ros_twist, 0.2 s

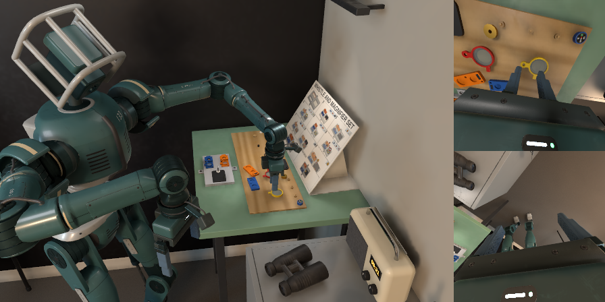R 495 -223 260, 0 0 -100, 0 -100 0, 110. L 510 349 47, -1 0 -100, 49 -87 0, 33. Base. Camera 871 -718 904, -38 75 -54, 90 43 -4

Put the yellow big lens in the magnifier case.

right_twist: {linear: {x: 0.000, y: 0.000, z: 0.000}, angular: {x: 0.00, y: 0.00, z: 0.00}}
right_gripper: {position: 0.110}
left_twist: {linear: {x: 0.052, y: -0.025, z: -0.023}, angular: {x: 0.00, y: 0.00, z: 0.13}}
left_gripper: {position: 0.033}
cmd_vel: {linear: {x: 0.000, y: 0.000}, angular: {z: 0.00}}
